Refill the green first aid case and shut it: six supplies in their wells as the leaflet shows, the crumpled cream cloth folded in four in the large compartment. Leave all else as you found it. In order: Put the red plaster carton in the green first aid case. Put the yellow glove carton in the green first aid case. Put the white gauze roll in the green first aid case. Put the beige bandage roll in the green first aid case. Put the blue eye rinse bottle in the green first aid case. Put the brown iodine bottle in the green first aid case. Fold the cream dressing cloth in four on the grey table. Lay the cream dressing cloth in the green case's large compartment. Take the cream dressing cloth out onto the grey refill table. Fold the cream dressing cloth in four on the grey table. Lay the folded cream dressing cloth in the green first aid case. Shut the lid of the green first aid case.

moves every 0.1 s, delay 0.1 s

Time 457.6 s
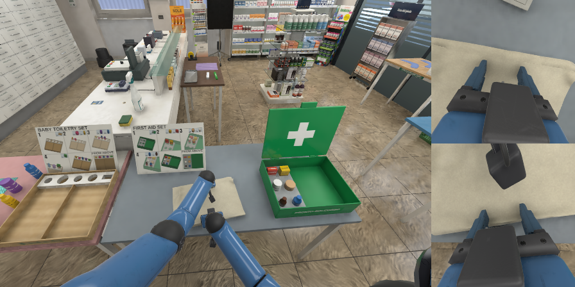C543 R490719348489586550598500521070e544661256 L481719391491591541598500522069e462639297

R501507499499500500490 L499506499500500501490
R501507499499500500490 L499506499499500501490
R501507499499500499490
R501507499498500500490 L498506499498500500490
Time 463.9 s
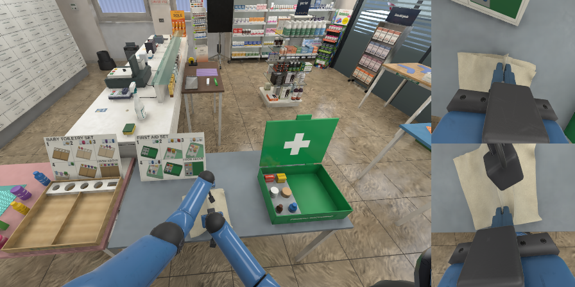C543 R490719347490587549598500521004e544662255 L481719390491591540598500521006e462641295

R500490499e500484500 L500490499e501481503
hold
hold
hold
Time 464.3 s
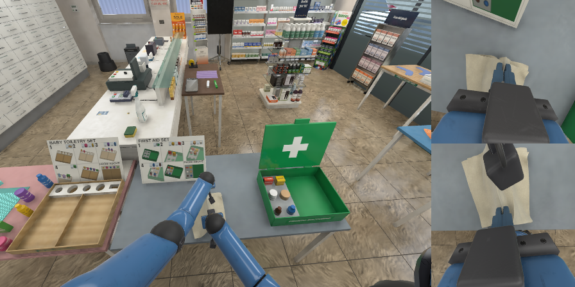C543 R490721348490587549598500521004e544661255 L481721391491591540598501521006e462639296

hold
hold
R500497499 L500498499
R502489497498500500500 L502489497496500500500
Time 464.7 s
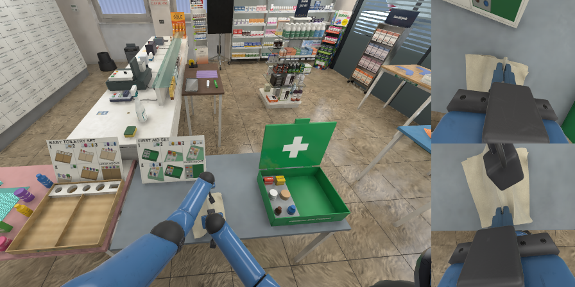C543 R490720347490587549598500521004e544661255 L481720390491591540598500521006e462639296

R504479493496501499500 L505479494491501499500
R506470491495502499500 L509469492487502497500
R507464489493502499500 L511463489484502496500
R509459486493502499500 L513458486482502497500
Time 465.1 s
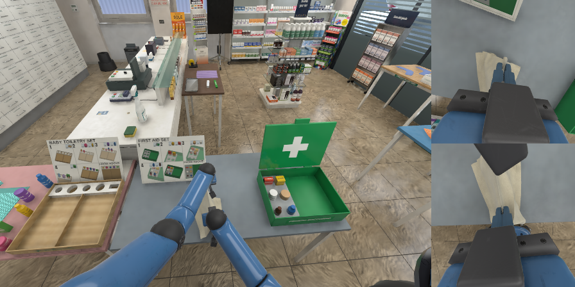C543 R492710344491590544598500519004e545661254 L483710388494596527598501520006e462638297

R511457483493503499500 L515455484483503497500
R514458479494504498500 L520455480486504497500
R516460475495504498500 L523458476489504498500
R518464471497504499500 L525462474493504499500
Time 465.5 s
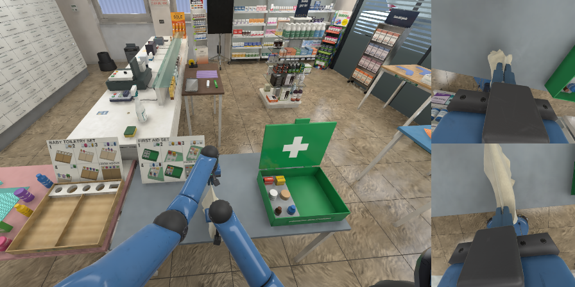C543 R498691336494593536599500515004e545661254 L491692379499600505599500515006e464633301

R519470471498504500500 L526467473497504500500
R516478476499504500500 L521475477499504500500
R511485482499503499500 L515483484499503500500
R505493491 L508491493
